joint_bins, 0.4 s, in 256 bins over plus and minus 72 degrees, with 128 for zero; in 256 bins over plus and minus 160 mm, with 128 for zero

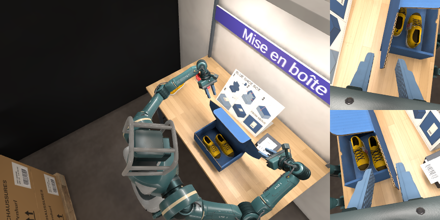R joints 68 36 -31 66 -83 101 -56, 571 -224 314, 5 73 -68, 99 -11 -4, 34. L joints 75 37 -41 65 -86 104 -60, 570 229 311, 3 -58 -81, -100 -3 -1, 34. Torso joints 422. Base. Camera 27 -309 1352, 19 49 -85, 86 -50 -10

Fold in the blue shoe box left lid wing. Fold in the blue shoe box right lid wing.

133 128 116 129 122 130 118 79 128 128 128 128 128 128 128 79 128 128 128 128
